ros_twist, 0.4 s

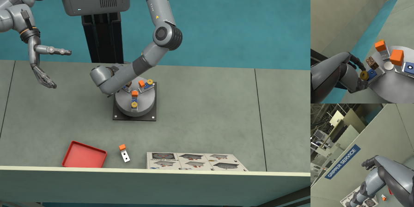R 518 -138 628, 47 85 -22, 81 -52 -28, 96, tips 17 -13 122, 29 106 123, 6 107 125, -18 107 121. L 339 58 148, 0 0 -100, 74 -67 0, 16, tips 15 -24 123, 25 -68 124, 6 -45 64, -13 -41 57. Camera 1108 42 1641, -38 10 -92, 15 99 5

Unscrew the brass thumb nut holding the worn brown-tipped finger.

right_twist: {linear: {x: 0.000, y: 0.000, z: 0.000}, angular: {x: 0.00, y: 0.00, z: 0.00}}
right_gripper: {position: 0.096}
right_thumb: {thumb_x: 0.000, thumb_y: 0.000, thumb_z: 0.000}
right_index: {index_x: 0.000, index_y: 0.000, index_z: 0.000}
right_middle: {middle_x: 0.000, middle_y: 0.000, middle_z: 0.000}
right_ring: {ring_x: 0.000, ring_y: 0.000, ring_z: 0.000}
left_twist: {linear: {x: -0.001, y: 0.003, z: 0.001}, angular: {x: 0.00, y: 0.01, z: -1.45}}
left_gripper: {position: 0.017}
left_thumb: {thumb_x: 0.002, thumb_y: 0.003, thumb_z: 0.000}
left_index: {index_x: 0.001, index_y: -0.005, index_z: 0.000}
left_middle: {middle_x: 0.000, middle_y: 0.003, middle_z: 0.022}
left_ring: {ring_x: 0.000, ring_y: 0.002, ring_z: 0.020}
